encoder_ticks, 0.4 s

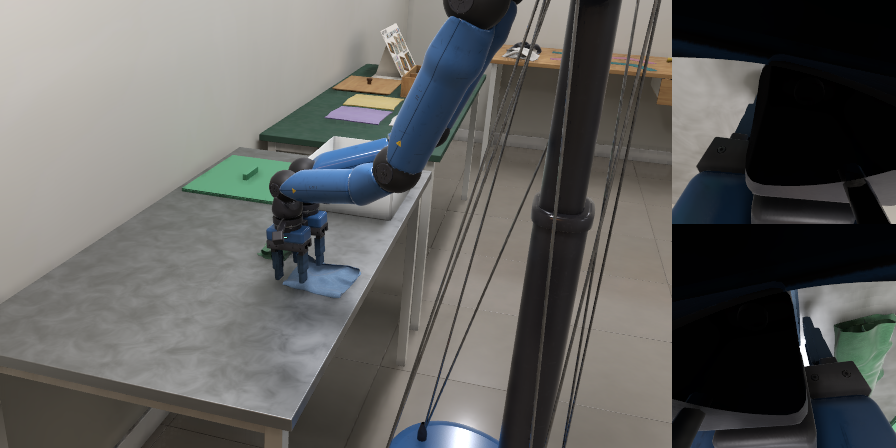R joints -23 17 59 2 -80 -64, 463 -41 831, -8 0 -100, 99 -6 -8, 52. L joints -21 16 60 1 -80 -73, 469 64 831, -8 0 -100, -100 6 8, 52. Torso joints 842. Base. Camera -97 1515 1612, 28 -88 -38, -95 -32 4
1781,2239,2714,2070,1140,1323,52,1814,2229,2730,2065,1137,1218,52,842,0,0,2048

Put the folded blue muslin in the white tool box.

1790,2243,2681,2069,1170,1314,52,1804,2242,2682,2066,1173,1227,52,842,0,0,2048
